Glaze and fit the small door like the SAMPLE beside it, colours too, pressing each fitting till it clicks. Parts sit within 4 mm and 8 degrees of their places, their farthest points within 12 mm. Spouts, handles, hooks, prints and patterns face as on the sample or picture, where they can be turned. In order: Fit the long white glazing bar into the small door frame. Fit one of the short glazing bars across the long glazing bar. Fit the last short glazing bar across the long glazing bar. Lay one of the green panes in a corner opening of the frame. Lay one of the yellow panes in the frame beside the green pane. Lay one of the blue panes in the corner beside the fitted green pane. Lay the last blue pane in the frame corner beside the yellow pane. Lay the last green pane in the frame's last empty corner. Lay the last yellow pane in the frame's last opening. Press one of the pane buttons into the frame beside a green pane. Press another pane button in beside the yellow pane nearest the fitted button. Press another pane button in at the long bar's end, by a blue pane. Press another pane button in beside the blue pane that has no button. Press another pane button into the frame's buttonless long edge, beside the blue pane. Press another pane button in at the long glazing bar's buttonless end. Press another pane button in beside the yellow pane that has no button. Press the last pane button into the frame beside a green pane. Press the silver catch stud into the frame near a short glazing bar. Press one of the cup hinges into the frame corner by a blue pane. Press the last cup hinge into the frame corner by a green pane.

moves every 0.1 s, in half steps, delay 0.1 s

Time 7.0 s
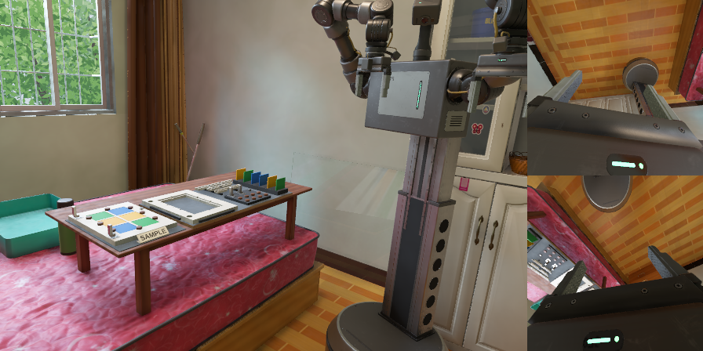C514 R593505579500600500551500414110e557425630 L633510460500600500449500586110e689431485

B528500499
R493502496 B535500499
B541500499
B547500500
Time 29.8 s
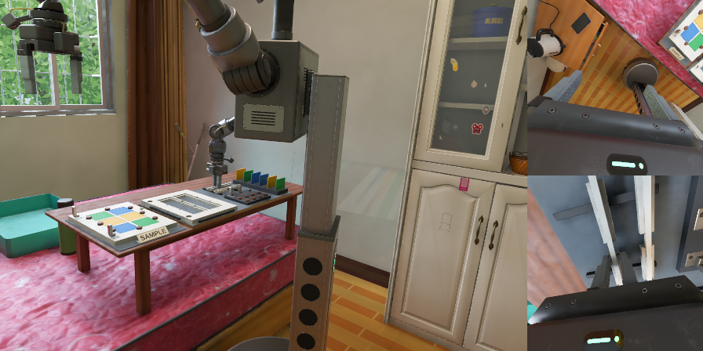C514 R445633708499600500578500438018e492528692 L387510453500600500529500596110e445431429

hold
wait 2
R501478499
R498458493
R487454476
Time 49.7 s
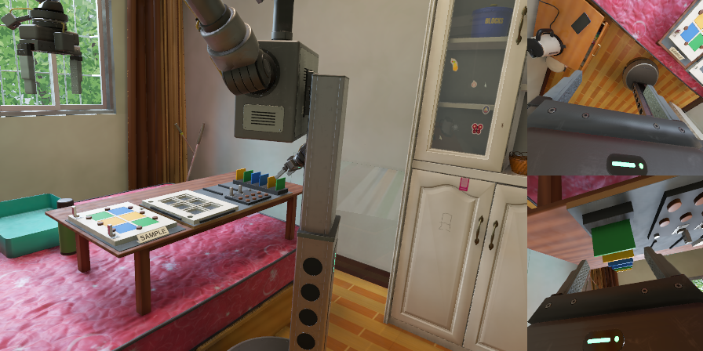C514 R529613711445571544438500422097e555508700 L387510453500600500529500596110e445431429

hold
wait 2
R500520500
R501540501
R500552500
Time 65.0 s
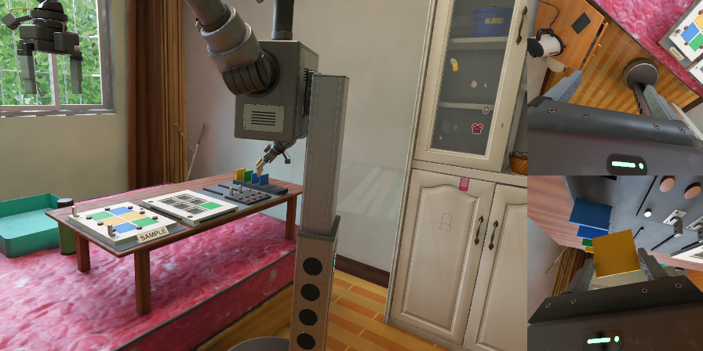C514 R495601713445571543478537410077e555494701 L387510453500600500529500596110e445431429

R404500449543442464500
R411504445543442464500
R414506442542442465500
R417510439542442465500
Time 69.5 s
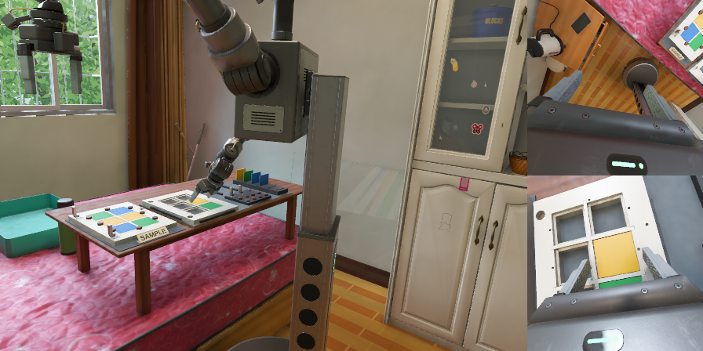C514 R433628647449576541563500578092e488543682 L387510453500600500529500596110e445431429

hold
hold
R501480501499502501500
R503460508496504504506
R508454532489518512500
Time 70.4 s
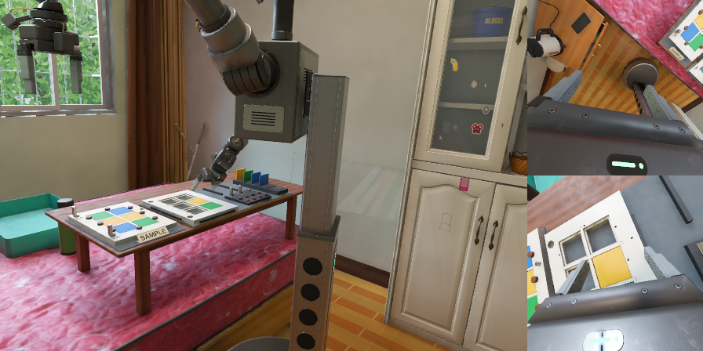C514 R436618659448575541578522559098e502534693 L387510452500600500529500596110e445431429

R538472593460558533500
R545476588461558535500
R549478584461558535500
R554482580461558535500
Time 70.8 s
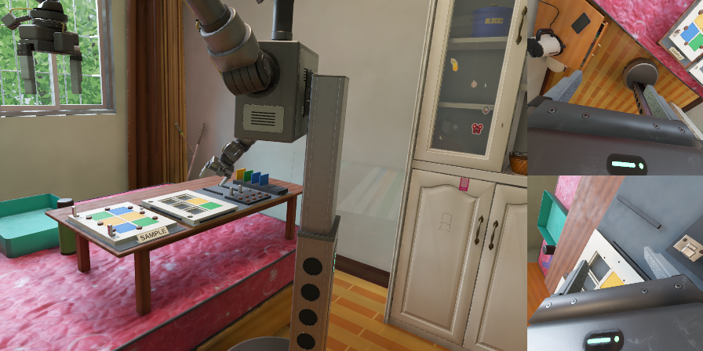C514 R443613675448575541585548521098e516528699 L387510453500600500529500596110e445431429

R556484577460558533500
R561486575460558533500
R562486574458558535500
R565486571460558536500
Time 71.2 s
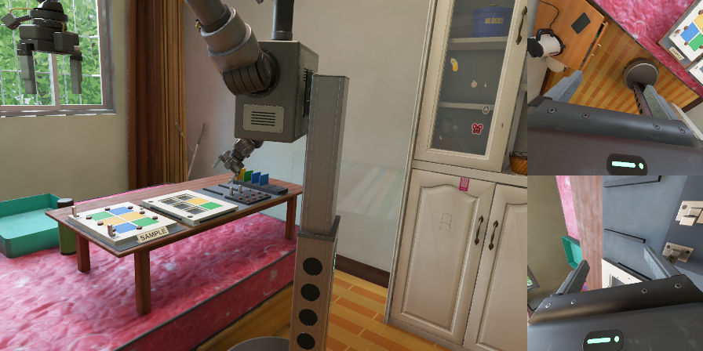C514 R455610693447574542567567467098e534517702 L387510453500600500529500596110e445431429

R566488570460556536500
R568488568460556533500
R569490567458556535500
R575492567458558535500
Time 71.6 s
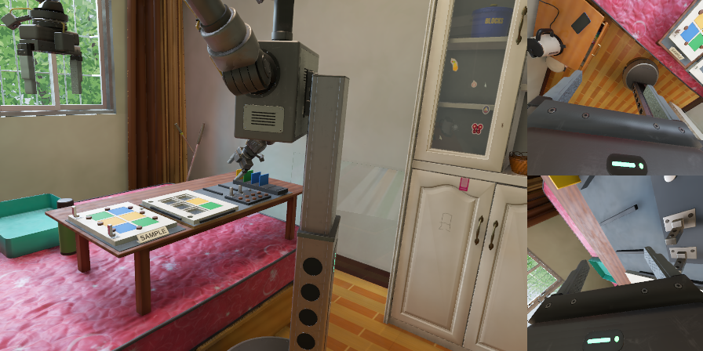C514 R469607706446573542529563428098e545507703 L387510453500600500529500596110e445431429

R577494561458556535500
R582494559458556535500
R586498555458558535500
R593502548458556535500
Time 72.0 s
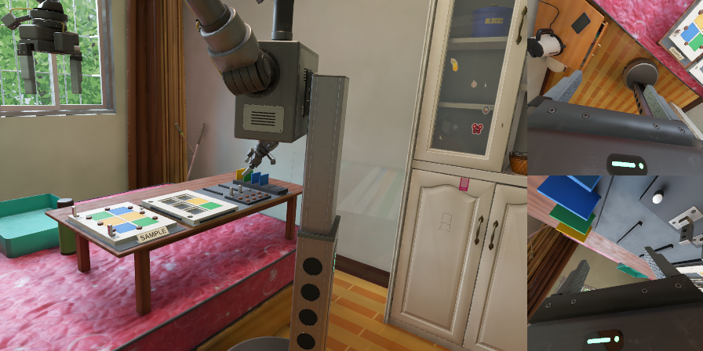C514 R484606719445572543484541410098e551499702 L387510453500600500529500596110e445431429

R595506542460554533500
R593510537464550532500
R575516528469542526500
R551530519479528519500
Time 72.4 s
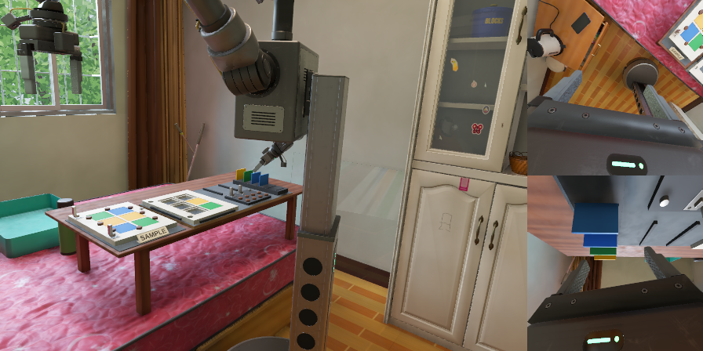C514 R502607727445571544446509416098e554497702 L387510453500600500529500596110e445431429

R526540511489516509500
R507532501
R501514501500502500500
hold
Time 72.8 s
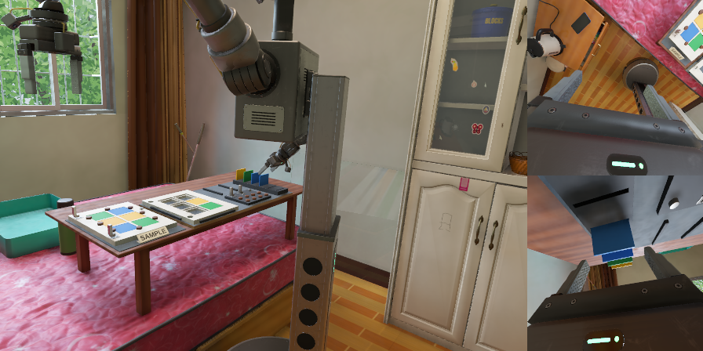C514 R507613729445571544438500422098e552502702 L387510453500600500529500596110e445431429

hold
hold
hold
hold
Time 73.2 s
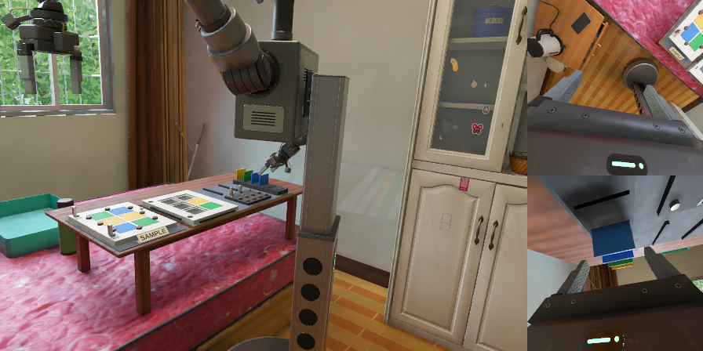C514 R508613729445571544438500422098e552502702 L387510452500600500529500596110e445431429

hold
R500520500
R499540501
R500552500
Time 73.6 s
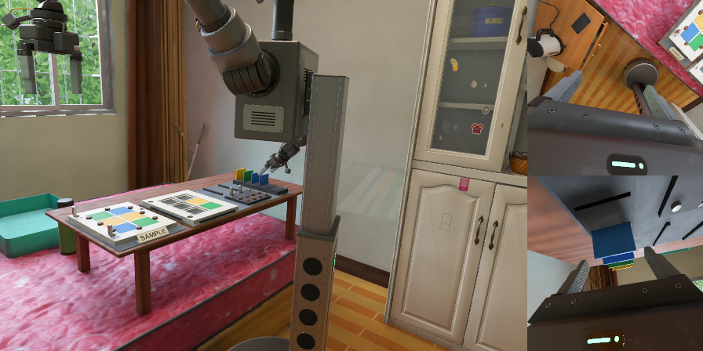C514 R507616729445571544438500422098e552503702 L387510452500600500529500596110e445431429

R501546501e477544498
R501530501e482528499
Re489512500
R501502499500500500500
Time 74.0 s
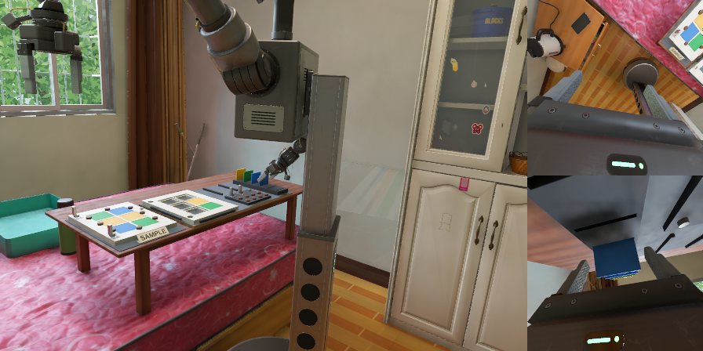C514 R507624729445571544438500422098e548512701 L387510453500600500529500596110e445431429

R501498499500500500475
hold
hold
hold
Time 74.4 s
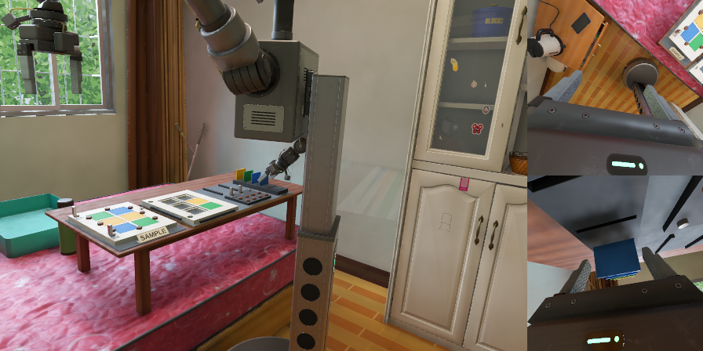C514 R508623729445571544438500422077e548512701 L387510452500600500529500596110e445431429

hold
hold
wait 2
R500478500
R500454500
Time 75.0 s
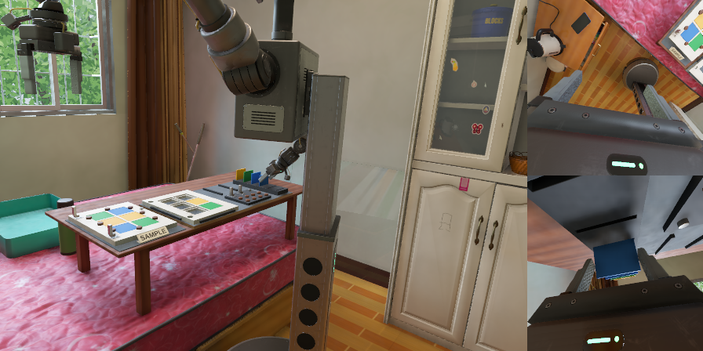C514 R508623729445571544438500422077e548512701 L387510453500600500529500596110e445431429

R500434500
R496426499
R486426495504494496500
R467434488510486493500
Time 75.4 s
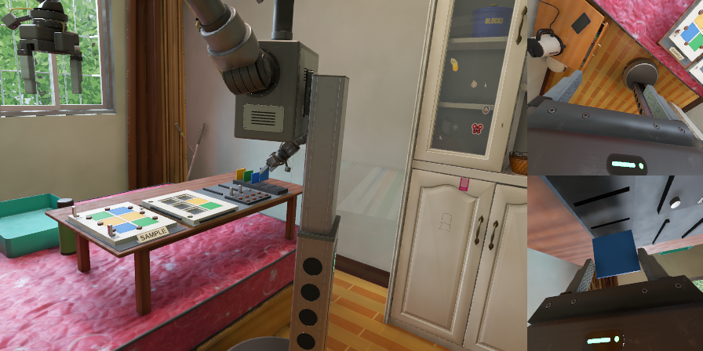C514 R507609729445571544439501421077e554497702 L387510453500600500529500596110e445431429

R435456478521472484500
R406476468531458474500
R388492458536450468500
R386496448540446467500
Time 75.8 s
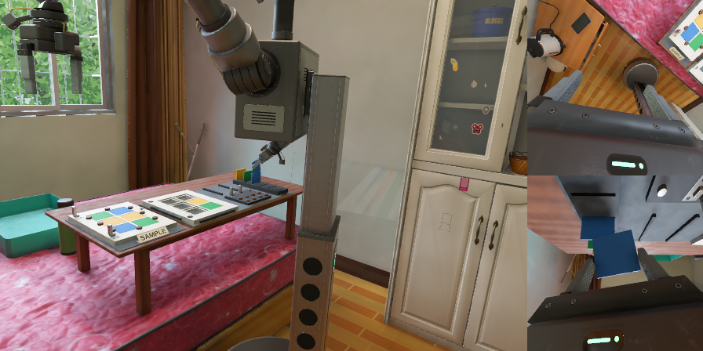C514 R490603723445572543462525411077e554495702 L387510453500600500529500596110e445431429

R393500438540444467500
R404502429542444465500
R412506424542444465500
R419508416542444465500
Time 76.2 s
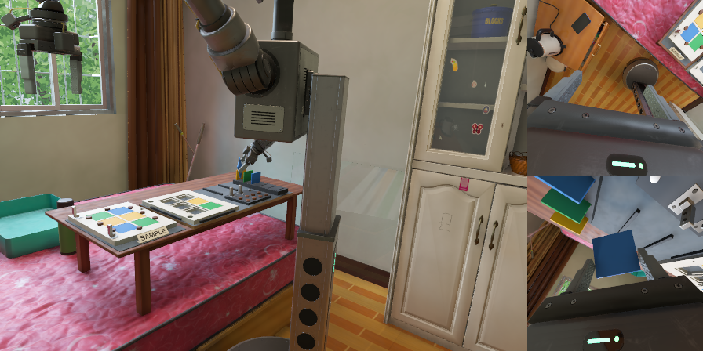C514 R471603710446572543505554416077e546504703 L387510453500600500529500596110e445431429

R425510414540444467500
R429512409540444467500
R433514408540444467500
R436514405540444467500e426560490
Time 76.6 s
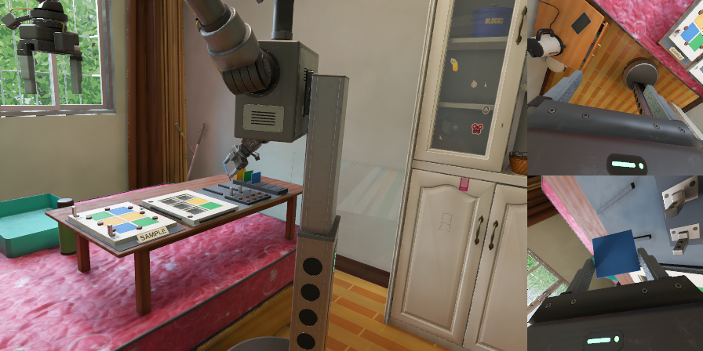C514 R456606692446573542548568444077e535516702 L387510453500600500529500596110e445431429

R440512403540444467500
R443514401539442465500
R447518396539442465500
R450518396540444467500
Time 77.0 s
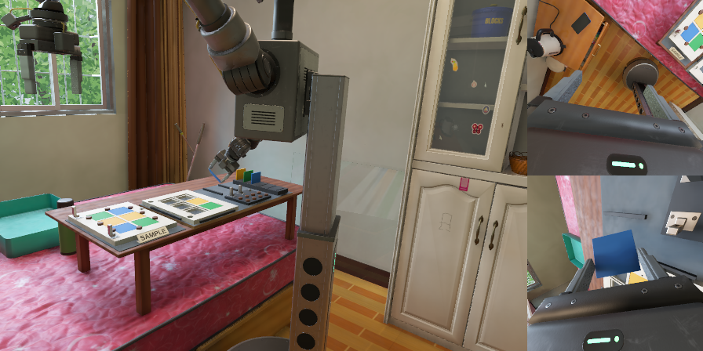C514 R446608675447574541575564482077e523525700 L387510453500600500529500596110e445431429

R457520392540444467500
R461520385540442467500
R471524377539442465500
R477526372539442468500e439586425
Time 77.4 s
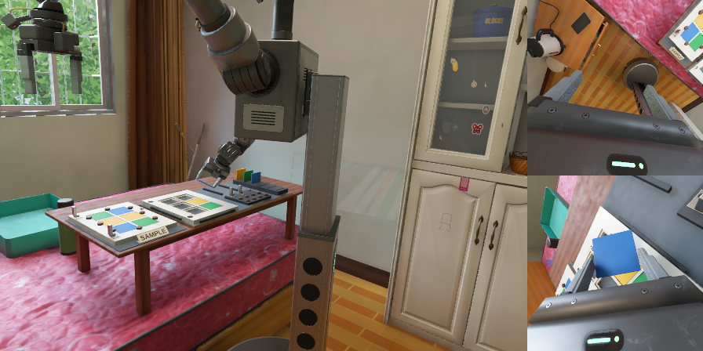C514 R437613650448575541585540535077e501540689 L387510453500600500529500596110e445431429

R491530369536444468500e443586415
R496528369536446471500e440576409
R507534381532454473500e455568412
R503532402525462480500e458550423
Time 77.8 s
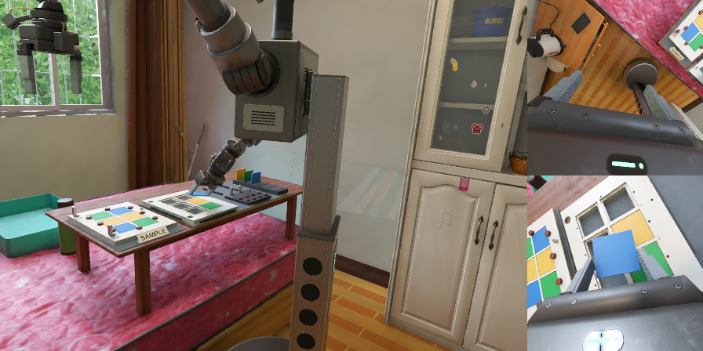C514 R436619625448575541570510570077e490556672 L387510453500600500529500596110e445431429

R503540439514476486500e469530448
R502544472507488493500e474510469
R501532493
hold
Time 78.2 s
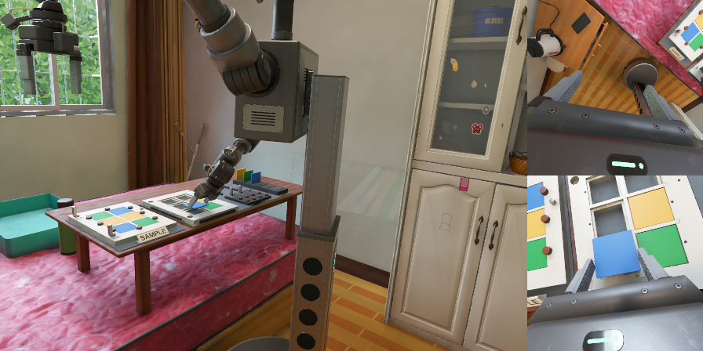C514 R436626616448575541562500578077e485559664 L387510452500600500529500596110e445431429

hold
hold
hold
hold
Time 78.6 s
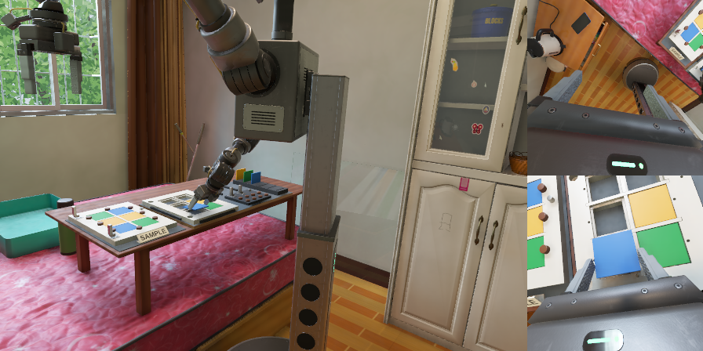C514 R436627616449576540562500578077e485559664 L387510452500600500529500596110e445431429

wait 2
R500508500
R501514499
R501518499
R501514499
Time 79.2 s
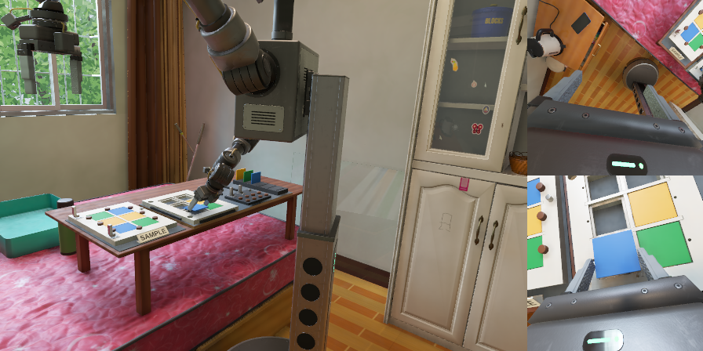C514 R436628616449576540562500578077e484559663 L387510453500600500529500596110e445431429

R499510501
hold
R501500501
hold
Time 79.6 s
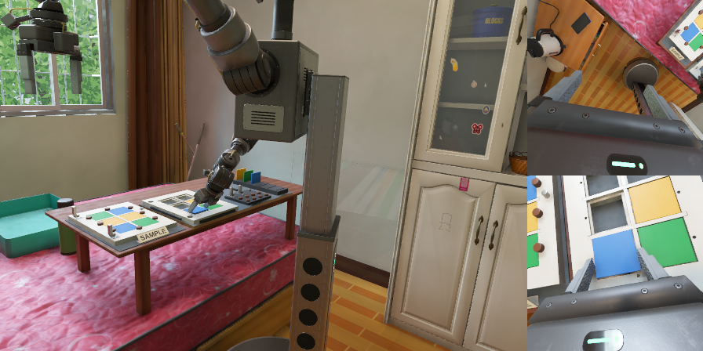C514 R436630616449576540562500578077e483559663 L387510453500600500529500596110e445431429

hold
R500500500500500500510
R497498500500500500515
R499492501
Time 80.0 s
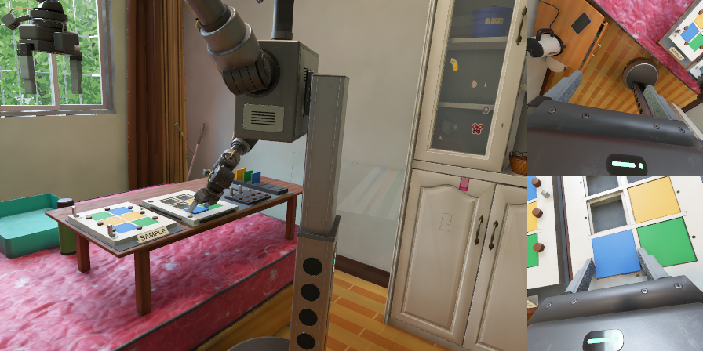C514 R436630616449576540562501578079e483559663 L387510452500600500529500596110e445431429

R499486501
R501488501
hold
hold
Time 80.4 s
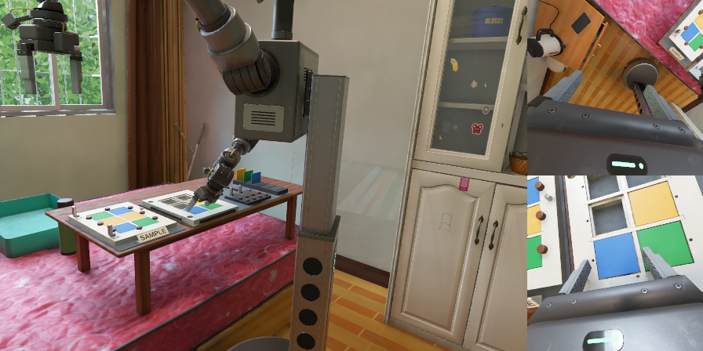C514 R436628616449576540562500578092e484559664 L387510453500600500529500596110e445431429

hold
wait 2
R499480501
R499462507499504501506
R496460533493512507500
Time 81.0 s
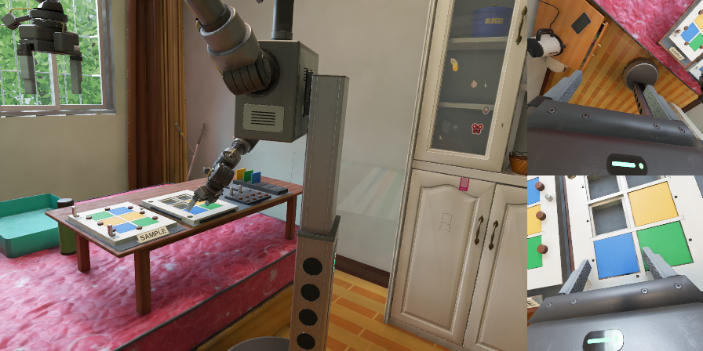C514 R436626617449576540562501578092e486560665 L387510452500600500529500596110e445431429

R491470564486522514500
R482478599479532522500
R479482622474542527500
R482482636469548532500
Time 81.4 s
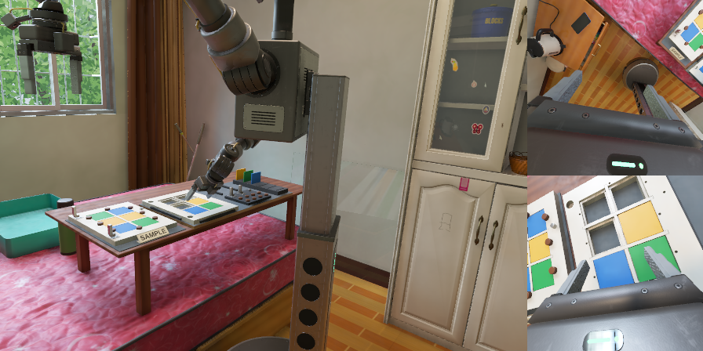C514 R433620631448575541574516566098e490550677 L387510452500600500529500596110e445431429

R491480636467550532500
R501480634464552535500e528408572
R512482631462554536500e539416563
R522484627462554539500e555434553
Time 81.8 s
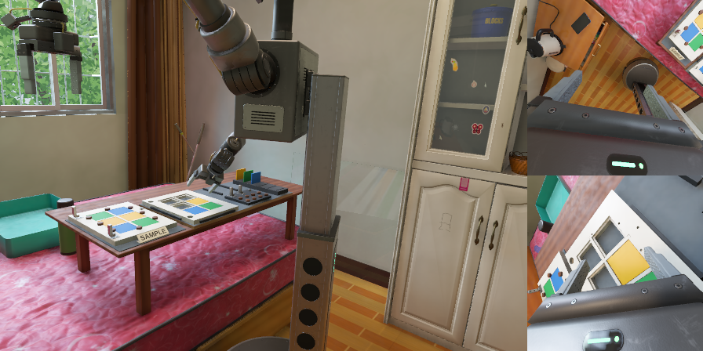C514 R432617657445572543584546530098e495532692 L387510453500600500529500596110e445431429

R529486623461554537500e577454544
R537486617461552537500
R540484611460552539500
R544486607461552540500
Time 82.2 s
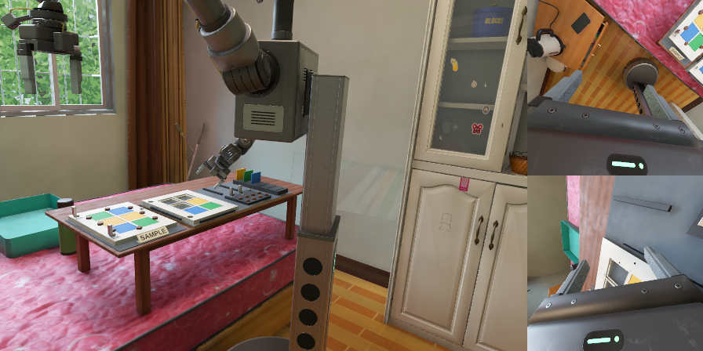C514 R438614681443569544571568484098e512524699 L387510453500600500529500596110e445431429

R547486604461552540500
R553488601460550539500
R555488601458550540500
R560488597458550540500
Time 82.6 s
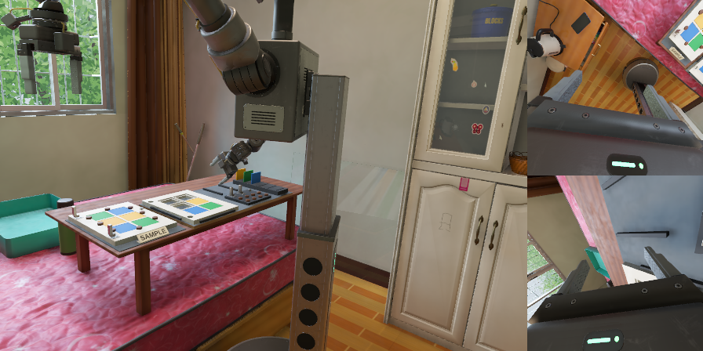C514 R448611702441566546538574444098e528518702 L387510453500600500529500596110e445431429

R564490592458548540500
R572490586458548540500
R578490581458548540500
R586492572455548540500
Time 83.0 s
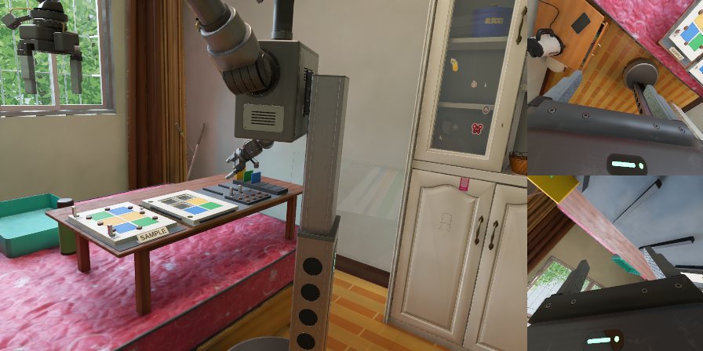C514 R461609720438563548496558419098e539512703 L387510453500600500529500596110e445431429

R596494565455546540500
R610496556457546542500
R617498546457546542500
R608504538461540537500
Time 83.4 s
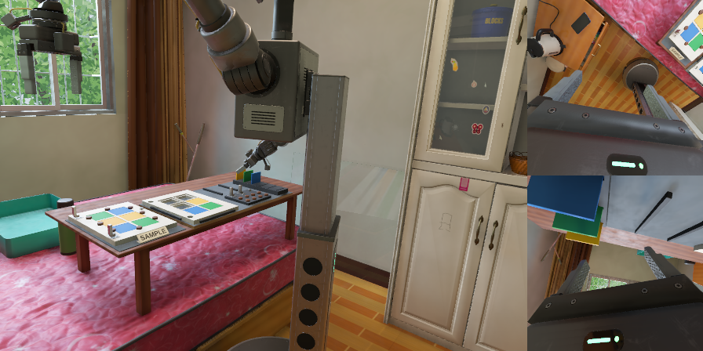C514 R481608732437560549456525414098e547507702 L387510453500600500529500596110e445431429

R587510528469532529500
R554526516482520519500
R526536508492510509500e483538497
R506532500
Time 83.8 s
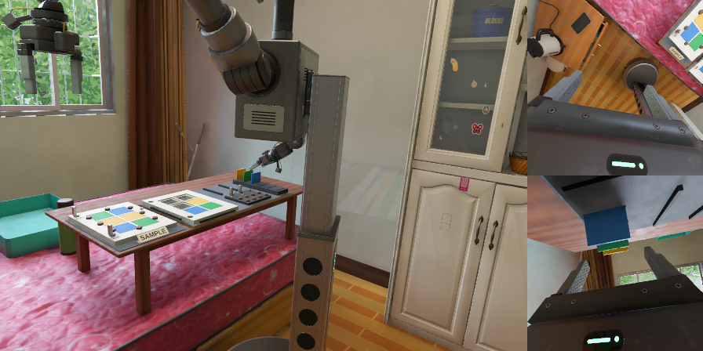C514 R496611737436558551438500421098e548511702 L387510452500600500529500596110e445431429

hold
hold
hold
hold
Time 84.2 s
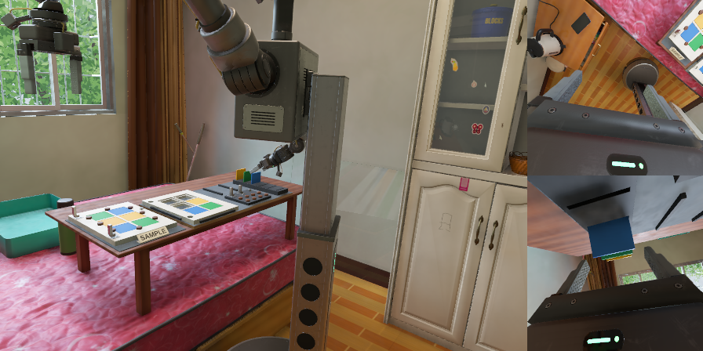C514 R496614737436558551438500422098e546512702 L387510453500600500529500596110e445431429

hold
hold
hold
hold
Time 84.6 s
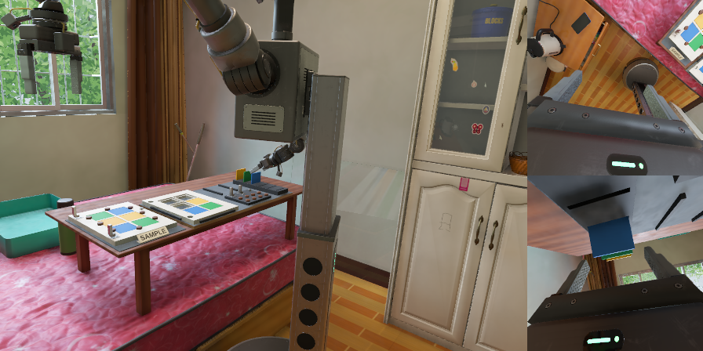C514 R496614737436558551438500422098e546512702 L387510453500600500529500596110e445431429

R500520503
R500540506
R500552503
R500546503
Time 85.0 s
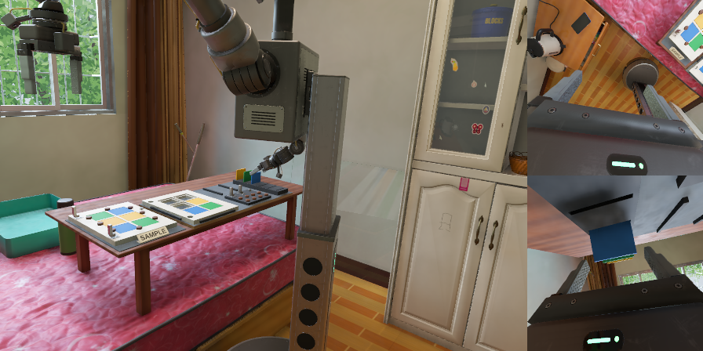C514 R496617738436557551438500422098e545516701 L387510452500600500529500596110e445431429

R500530500
hold
hold
R501498499500500500475
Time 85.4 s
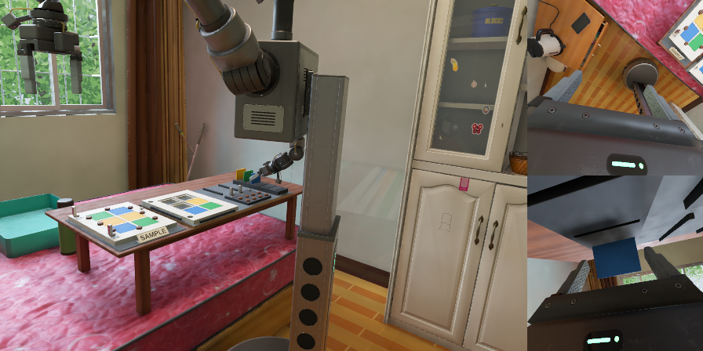C514 R496624738436557551438500422098e543522700 L387510453500600500529500596110e445431429

hold
hold
hold
hold
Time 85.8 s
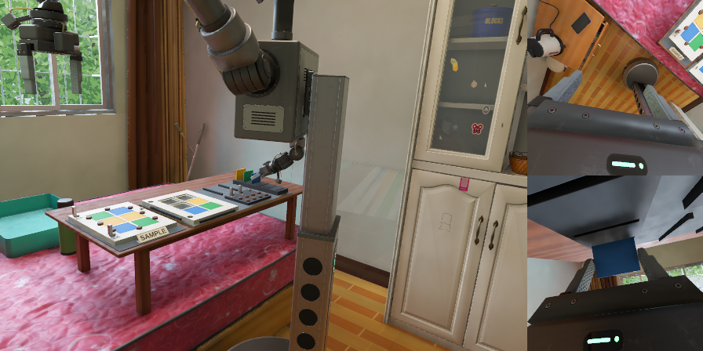C514 R496624738436557551438500422077e543522700 L387510453500600500529500596110e445431429

hold
R500478500
R499456499501498499500
R493436496504496496500
R484436485510490490500
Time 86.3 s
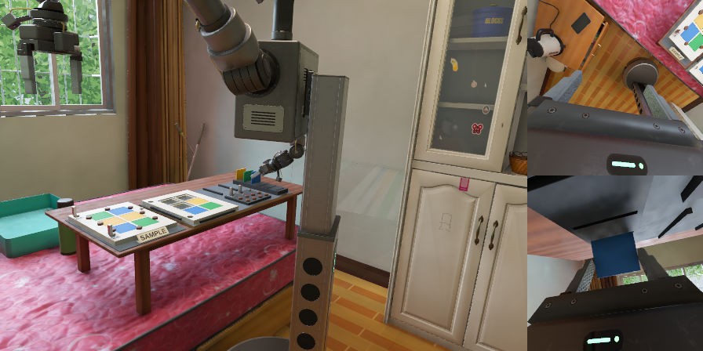C514 R496618738436558551438501421077e545515701 L387510453500600500529500596110e445431429

R467450468519478480500
R451474453529466470500
R438490443535458461500
R432498437539454457500
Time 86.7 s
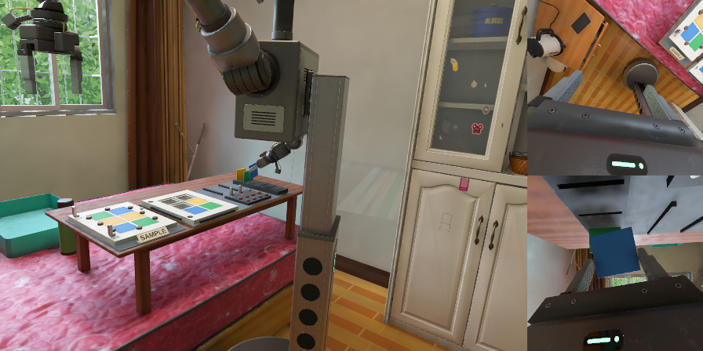C514 R489610731437560549454522414077e547507702 L387510452500600500529500596110e445431429

R431502436539452457500
R428504433540450458500
R431504433539448457500
R432506435537448458500e460516503
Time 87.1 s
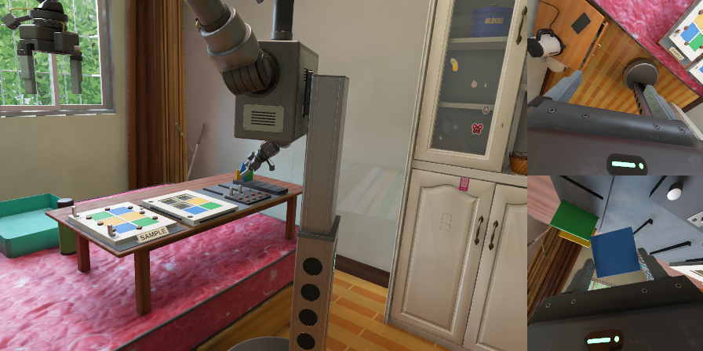C514 R475610718440566546494553416077e543509703 L387510453500600500529500596110e445431429

R431506436537448458500
R430506435537446458500
R432508435536446460500
R431508433536444460500
